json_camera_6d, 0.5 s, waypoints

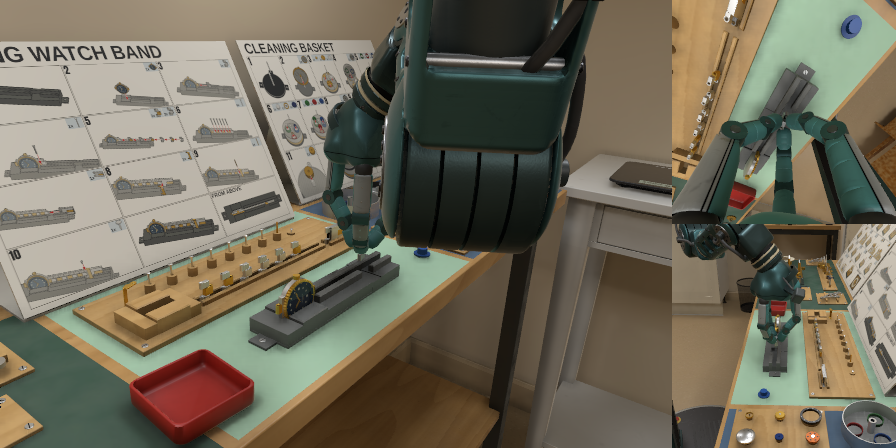R 31 15 632, -4 93 35, 80 24 -55, 6, tips 0 -11 153, 10 6 153, -10 6 153. Base. Camera 295, 3 -94 -35
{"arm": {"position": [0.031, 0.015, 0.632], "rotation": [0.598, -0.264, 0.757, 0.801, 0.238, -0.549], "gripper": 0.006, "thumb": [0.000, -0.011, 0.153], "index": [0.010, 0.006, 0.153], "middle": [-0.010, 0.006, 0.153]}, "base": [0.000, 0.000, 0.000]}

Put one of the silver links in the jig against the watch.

{"arm": {"position": [0.032, 0.021, 0.633], "rotation": [0.597, -0.262, 0.758, 0.801, 0.232, -0.551], "gripper": 0.000, "thumb": [0.000, -0.009, 0.153], "index": [0.008, 0.005, 0.151], "middle": [-0.008, 0.005, 0.152]}, "base": [0.000, 0.000, 0.000]}
